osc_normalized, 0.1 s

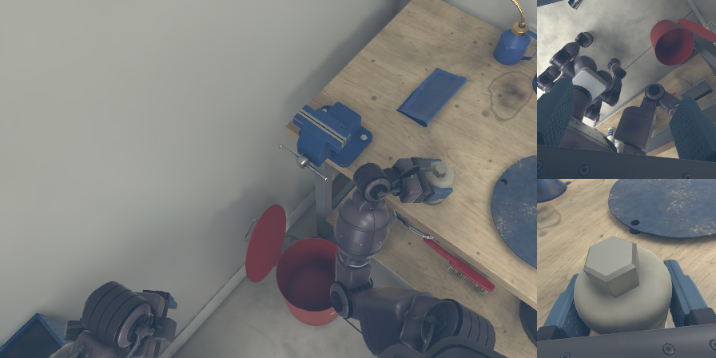R 451 -533 972, -59 -75 -31, -79 62 1, 67. L 608 131 1219, -1 0 -100, 58 -82 0, 94. Camera 320 45 2023, 37 -27 -89, -74 -67 -11

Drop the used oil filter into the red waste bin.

[0.017, 0.028, 0.075, 0.000, 0.000, 0.000, -0.21, 0.000, 0.000, 0.000, 0.000, 0.000, 0.000, -1.00]
